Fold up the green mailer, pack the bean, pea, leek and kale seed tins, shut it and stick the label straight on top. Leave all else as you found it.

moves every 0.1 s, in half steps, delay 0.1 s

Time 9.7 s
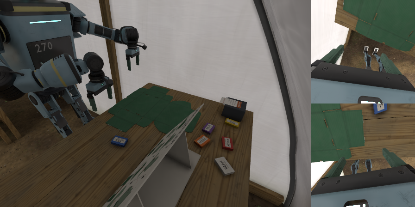C534 R432603399500600499463499407110e364557364 L460589500500600500464500407110e425550566

hold
B502498501
B507494505
B514488510
B522481514
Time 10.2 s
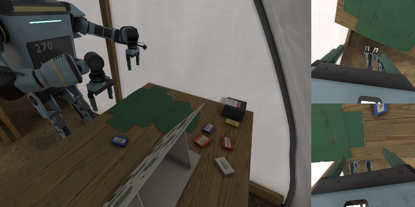C534 R433602398500600499464499407110e366557363 L460589499500600500465500406110e425550566

B528475518
B533471521
B538469524
B540467525
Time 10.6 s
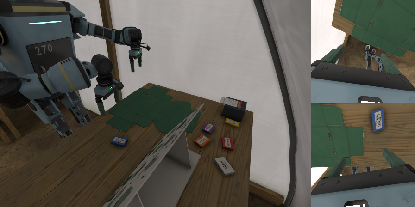C534 R446603389500600499469499405110e379557351 L467589491500600500471500404110e428550557

B541466526
B540466526
B538468525
B534471522
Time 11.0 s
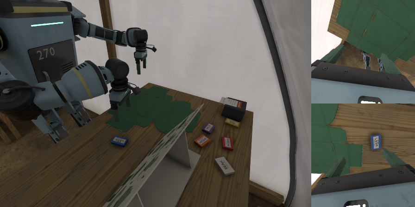C534 R464603379500600499477499403110e399557336 L477589482500600500478500402110e432550545

B530474519
B525478516
B518484512
B511490508
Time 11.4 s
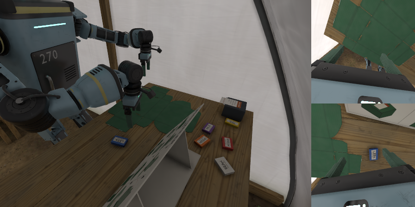C534 R477603372500600500482500402110e416557325 L484589476500600500484500401110e436550536

hold
hold
hold
hold
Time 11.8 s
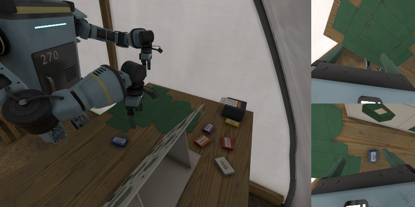C534 R478603371500600499483499401110e420557323 L484589476500600500485500401110e437550534

hold
hold
hold
hold
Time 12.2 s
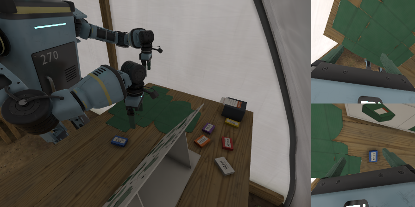C534 R478603371500600499483499401110e419557323 L485589475500600500484500401110e437550534

R498512501501500502500e505498493 L498512501501500502500e501518497
R496536500500500504500e515504481 L497534499500500504500e504550494
R496554500e523518473 L497552499e508578494
R500550500e525528470 L500550500e509584496
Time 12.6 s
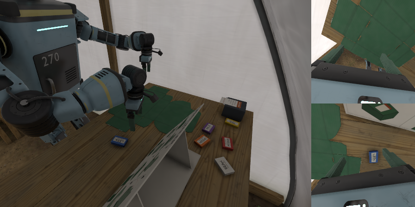C534 R477609371498600499483499401110e421557321 L484594475497600500484500401110e437555533

R503534501e524526472 L503536501e511578495
R504518498501500497500e522522476 L502520499500500496500e513566494
R505498497500500496500e514502482 L504500498e508540494
R504490498e507490492 L504492500e504514494
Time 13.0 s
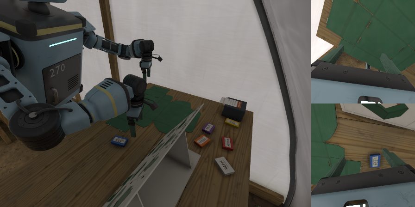C534 R478616371499600500483499401110e426563316 L484602475499600500484500401110e439572532

R503492501 L503494501499500498500
L498506501500500500500
hold
L500502500500500500460
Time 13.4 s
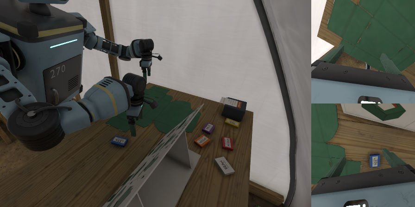C534 R478614371500600499483499401110e427562314 L485600475500600500484500401110e440574531

L530506512500508500460e509480505
L572510529501520502460e522452509
L599514543501530502460e530436507
L603516545500534500500e530450492
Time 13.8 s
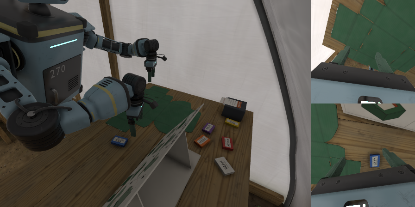C534 R478614371500600499483499401110e427562315 L494602479499600500475500403069e442569532

L603520545501534497500e529472477
L598528541501530497500
L576546532502522499500
L547560519
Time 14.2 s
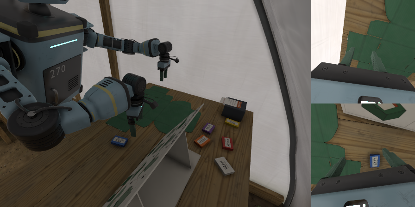C534 R478615371500600499483499401110e427562315 L515607489499600500454500411051e449561528

L521550510
L506524504
L502504499499502498500
hold
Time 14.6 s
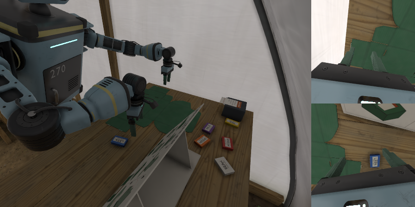C534 R478614371500600499483499401110e427562315 L520615491500600501451500413051e450563524

hold
hold
R501500502
R499502507503502501500
R497504517507504501500
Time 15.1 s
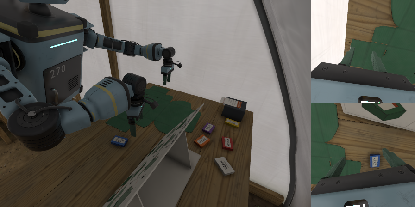C534 R478614371500600500483500401110e427562315 L520615491500600500451500413051e450563524

R496506529512506501500e502502504
R494506538515508504500e503502505
R491504549519510506500e503506510
R490504561523512506500e504510512
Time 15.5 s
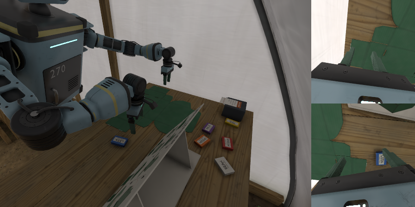C534 R477616378498600509478508403110e427563316 L520615491500600500451500413051e450563524

R488502571529516508500e504512512
R485502579532520511500e503514514
R485494588534522515500e503514516
R484488595538526519500e505516520
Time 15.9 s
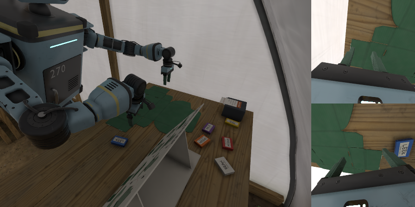C534 R474616394493595530464526410110e428565318 L520614491500600500451500413051e450563524

R483484602541530524500e503520521
R484472604543532528500e503518521
R482464609545536533500e503520523
R487456609545540538500e501522524
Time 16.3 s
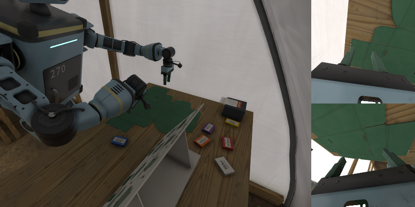C534 R470611416487579559439541432110e429569323 L520615491500600500451500413051e450563524

R491446609549542545500e501524529
R498438604550542551500e501526529
R506432598549544558500e500526531
R516428588551546566500e499526534
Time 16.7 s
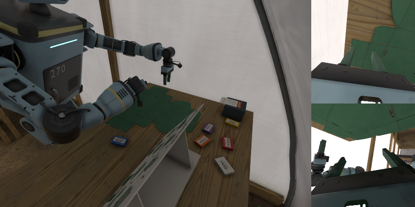C534 R469599439487549586410531469110e430573329 L520615491500600500451500413051e450564524

R525426579551546573500e497526535
R536430569551546580500e496528538
R546436558549544585500e494530538
R556446546549544590500e494530541
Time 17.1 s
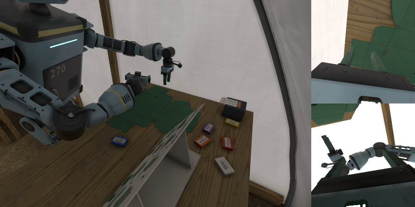C534 R475584455503511599402480505110e429578337 L520615491500600500451500413051e450563524

R564464535549544594500e492528542
R570480524549542599500
R571502517548540606500
R565524510547540608500
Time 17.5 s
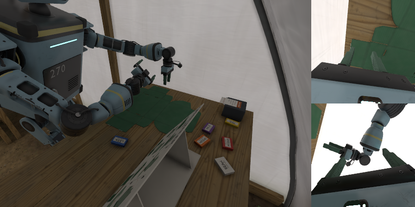C534 R489577463534490593444418512110e428584346 L520615491500600500451500413051e450563524

R559546507545540609500
R547566506544540612500
R534580506543538615500e494512541
R516588505540538612500e500504536
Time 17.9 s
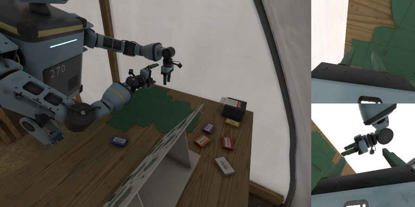C534 R500588464563504577524404485110e426588355 L520615491500600500451500413051e450563524

R500590504536538609500e506494530
R486584503531538603500e512486525
R478572500526538594500e517478521
R471564496520538586500e521472516
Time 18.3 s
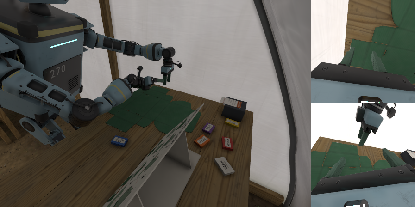C534 R500606465566540563574455451110e427587362 L520615491500600500451500413051e450563524

R471552490517540579500e524466513
R470544484511540573500e526462507
R470532479508540565500e527458505
R470526475505542560500e527458505
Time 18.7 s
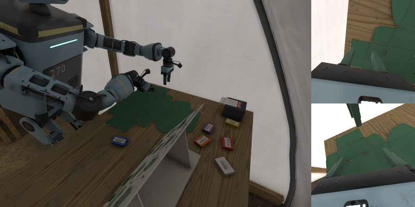C534 R493617463552568551567504426110e431581364 L520615491500600500451500413051e450563524

R471520472501542555500e524456504
R471514468498542550500e522456505
R472508465495544545500e521456503
R473506464494544541500e519458502
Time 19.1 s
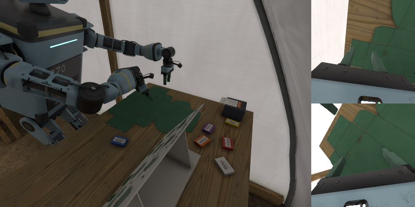C534 R487621456536585537534525409110e436572365 L520614491500600500451500413051e450563524

R475502463492542538500e517462503
R475496463490540534500e515460504
R476496465488538530500e513464503
R479492466488536526500e513466503
